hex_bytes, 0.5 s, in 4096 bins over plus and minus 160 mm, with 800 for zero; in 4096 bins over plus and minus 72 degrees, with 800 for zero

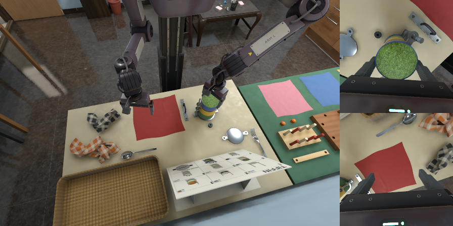R -138 640 386, 0 100 0, -100 0 9, 110. L 227 710 498, -1 100 -1, -67 0 74, 94. Base. Camera 844, 1 86 51, 100 -1 0

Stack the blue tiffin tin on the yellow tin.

8008008008008008000008018038068037FF801037800800800
